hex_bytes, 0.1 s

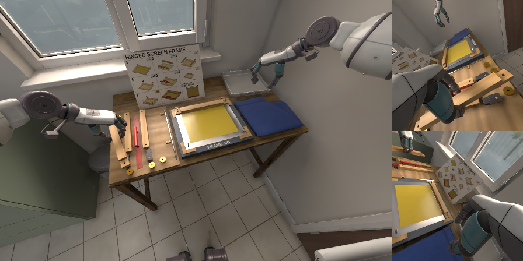R 314 416 590, 0 100 -1, -82 1 57, 50, tips 22 23 153, 30 93 155, 6 93 154. L -353 526 361, 0 100 0, -86 0 -51, 24, tips 21 -35 153, 30 -79 154, 6 -80 154. Base. Head -8 54. Camera 640, 0 80 59, 100 0 0

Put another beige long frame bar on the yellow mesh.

80080080080080080094380080080080080080080080080089570B7E9804804727EC6800800800800800800800800800800800800800800
